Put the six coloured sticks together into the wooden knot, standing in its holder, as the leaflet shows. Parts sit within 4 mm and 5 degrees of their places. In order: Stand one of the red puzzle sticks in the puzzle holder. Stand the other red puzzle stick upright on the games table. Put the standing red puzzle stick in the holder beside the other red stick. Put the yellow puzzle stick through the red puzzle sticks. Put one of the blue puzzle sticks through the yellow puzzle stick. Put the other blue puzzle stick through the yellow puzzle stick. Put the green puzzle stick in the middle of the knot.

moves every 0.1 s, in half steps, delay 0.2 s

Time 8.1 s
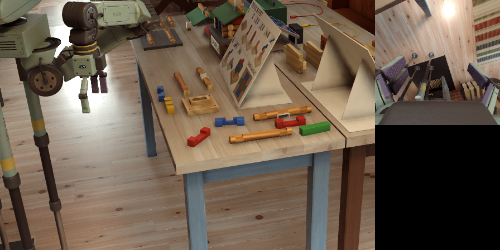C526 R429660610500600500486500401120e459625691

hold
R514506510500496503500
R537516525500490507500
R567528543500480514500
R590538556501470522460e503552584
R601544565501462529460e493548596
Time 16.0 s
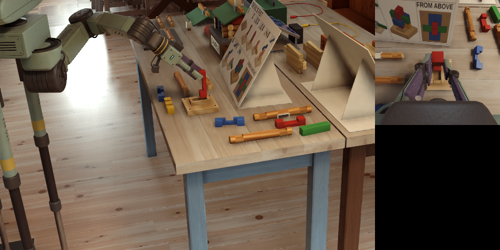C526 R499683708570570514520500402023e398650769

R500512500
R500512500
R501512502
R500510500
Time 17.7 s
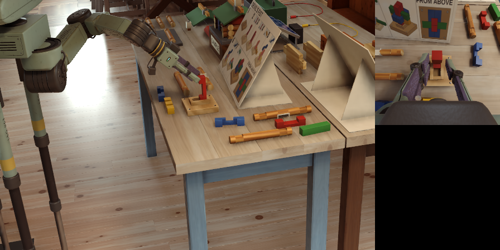C526 R495681707570570513520499402038e396649769

R581480442e605474462
R604488428502502499500e624478446
R611492421e624484436
R612496420502502499500
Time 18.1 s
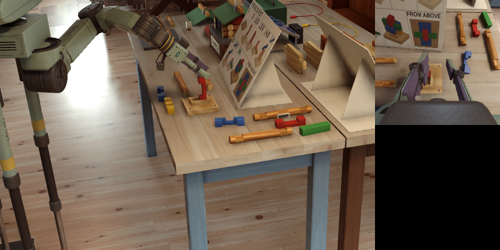C526 R510677696570571513519500402038e415643761

R615500417500502500500
R615508420
R615518420502502499500
R610536424e585526412
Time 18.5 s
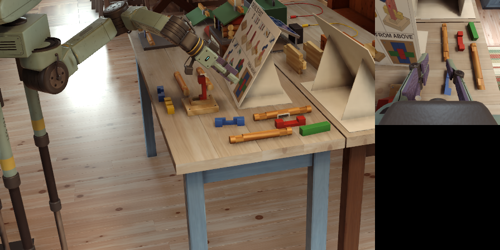C526 R533677680569571513518500402038e438641745

R605554427e578540412
R589572442499502498500
R566576455
R537570476500502497500
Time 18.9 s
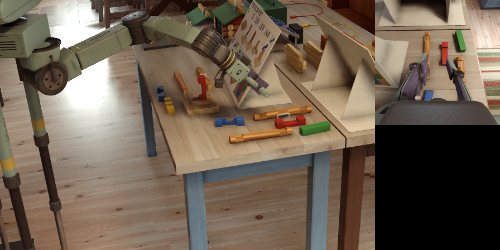C526 R554686665569571513517501402038e454647727

R514554492
R501532502
hold
hold
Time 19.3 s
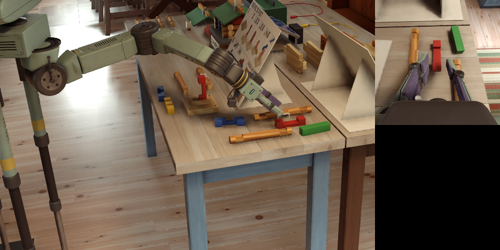C526 R559697662570570513517501401038e458653723

hold
R507516503
R513532505498500501500
R513540505
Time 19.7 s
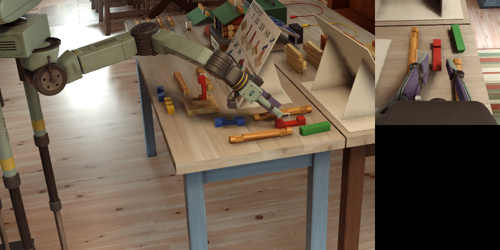C526 R560699663570570512517501401038e458654723

R511534505
R508522501
R504514499500500500478
hold
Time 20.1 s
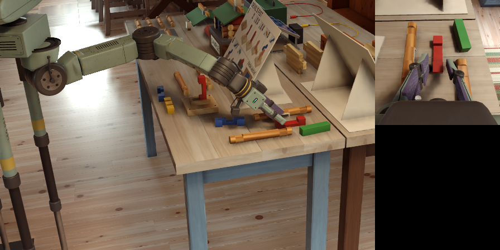C526 R562705663570571512517500401038e458657723

R500502500
hold
hold
hold
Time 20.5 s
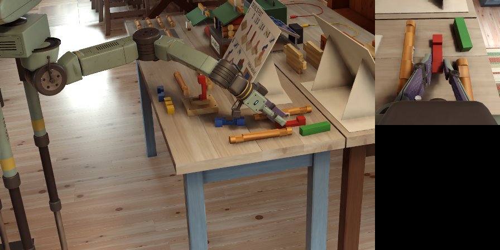C526 R562706663570571512517500401023e459658722

hold
R500476500500500500492
R500448500500500503500
R496422501498494511500e504460482
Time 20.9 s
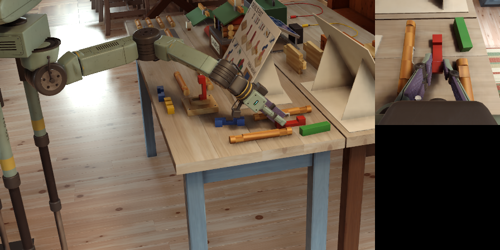C526 R562705663570571512517500401022e458657722

R490414500496486525500e509454464
R470416497491478539500e514452448
R452420495486472549500
R433434492482470557500
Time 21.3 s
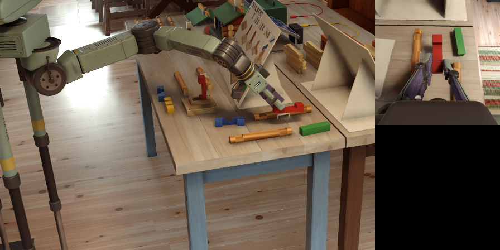C526 R560689663556581515525500403022e460648716

R421452490479470560500
R417472488475468557500
R416482489472468557500
R414492490470468554500e500496497
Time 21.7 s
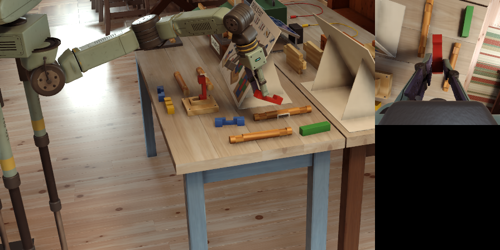C526 R544678661517598508545499411022e462642706

R413498488467468553500e491490519
R414502490463466551500e485498545
R411508490459466549500e483524569
R409516489457468546500e478556592
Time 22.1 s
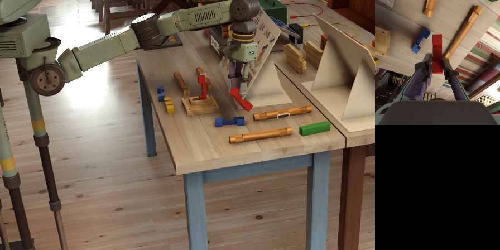C526 R527676658482597484565499424022e461641709

R409524489457470543500e469576601
R420540491458472537500e464586597
R438554493465478530500e464590577
R465558496478486518500
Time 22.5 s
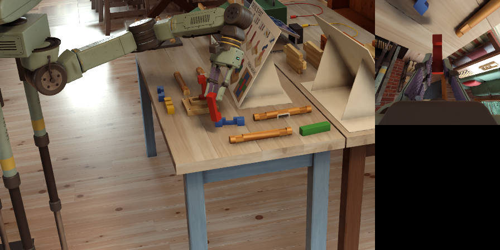C526 R509681656463579451579499439022e455654728

R486552498491494509500
R497532500
hold
hold
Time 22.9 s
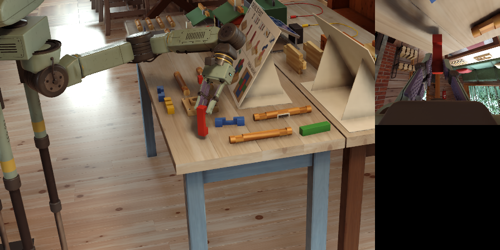C526 R504691655460570441583500444022e452664734

hold
R500504500
R502508499499500498500
R502510499
R500508500
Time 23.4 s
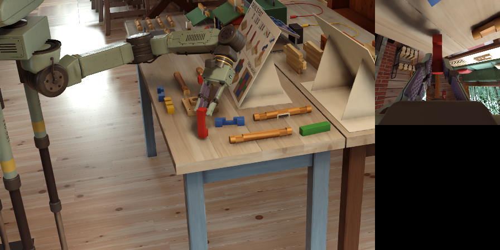C526 R504691655460571442583500444022e451665734

R500506500
R500506500500500500515
hold
hold
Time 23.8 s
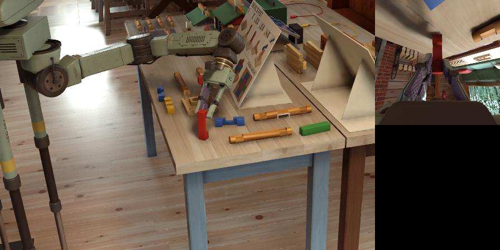C526 R505693655461571441583499444022e451666735

hold
hold
hold
R499498498503500498500
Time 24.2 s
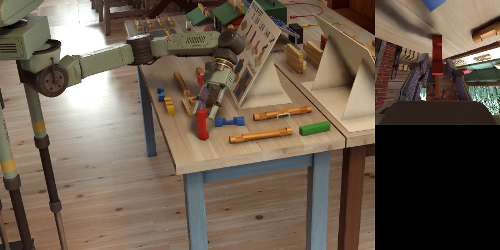C526 R505693655461571441583499444038e451666735

R494498492516498488500
R490496485532498480500
R488496484547500469500
R490494483553500464500
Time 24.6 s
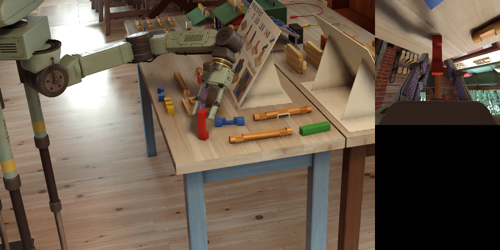C526 R504693653467580450583500445038e451661735

R488494484555500460500
R488494484554500462500
R490494485545500470500
R491494484534500478500
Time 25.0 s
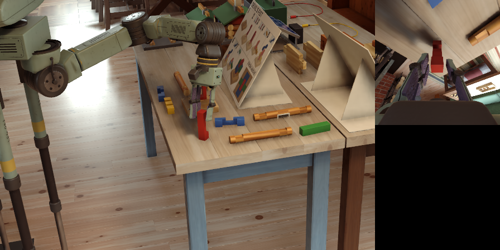C526 R501692650491598485583499444038e451642729

R495496493516500488500
hold
R500500500
hold
